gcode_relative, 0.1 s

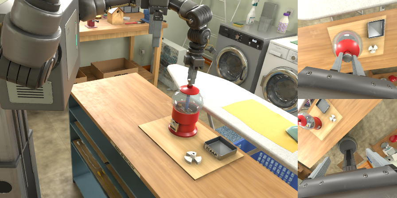R 379 -77 579, 0 0 -100, 0 -100 0, 110. L 607 269 283, 0 0 -100, 11 -99 0, 28. Base. Camera 283 -896 828, 11 87 -49, 99 -7 8

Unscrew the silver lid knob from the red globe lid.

T2 G91 G1 X0.0 Y0.0 Z0.0 A0.0 B0.0 C0.0 S23.4
